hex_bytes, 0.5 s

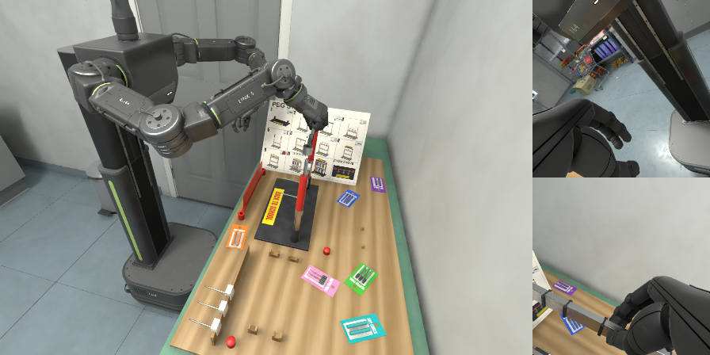R 155 349 712, 14 94 32, 96 -5 -27, 3, tips 13 31 104, 19 46 105, 8 46 105, -9 36 47, -18 35 43. L -81 495 965, -8 100 -5, 87 9 49, 21, tips 12 -23 105, 20 -57 106, 5 -57 105, -8 -34 55, -18 -33 50. Base. Camera 706, 2 60 80, 100 -4 0

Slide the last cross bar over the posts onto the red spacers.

7E67F67F8800800800FFF80080080080480C807800800800800800800800800800800800800800800800BCB800800800800800800800800800800800800800800800800800800
